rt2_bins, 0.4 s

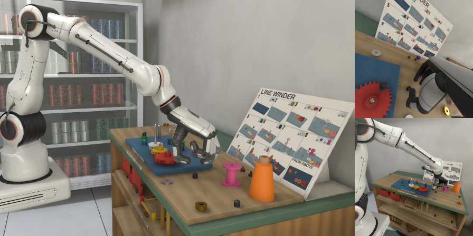R 471 -442 56, -1 1 -100, 83 -56 -2, 14, tips 24 42 155, 25 91 156, 9 62 105, -14 57 93, -31 55 85. Base. Camera -91 -1173 389, 55 81 -20, 83 -56 2

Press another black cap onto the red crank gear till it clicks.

0 127 127 122 129 127 127 229 128 128 128 128 128 128 128 128 128 128 128 128 128 128 128 128 128 128
